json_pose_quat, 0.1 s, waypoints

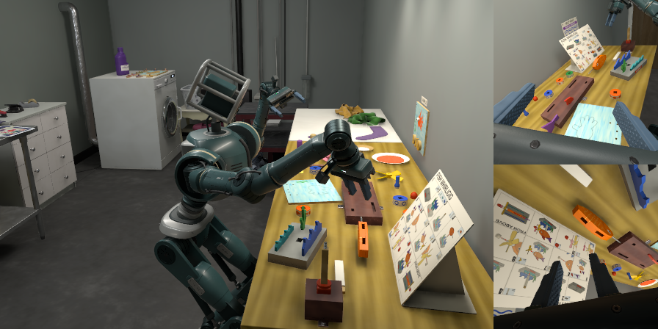R 590 -374 256, 27 43 -86, -85 53 0, 38. L 253 327 341, 68 -68 -28, -71 -55 -44, 110. Base. Camera 638 -1497 709, -29 90 -32, 95 30 -3
{"right": {"position": [0.590, -0.374, 0.256], "rotation": [0.229, -0.468, 0.844, 0.127], "gripper": 0.038}, "left": {"position": [0.253, 0.327, 0.341], "rotation": [0.092, 0.648, -0.467, 0.595], "gripper": 0.110}, "base": [0.000, 0.000, 0.000]}

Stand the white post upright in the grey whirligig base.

{"right": {"rotation": [0.227, -0.471, 0.844, 0.123]}, "left": {"rotation": [0.092, 0.648, -0.466, 0.595]}, "base": [0.003, -0.005, -0.064]}
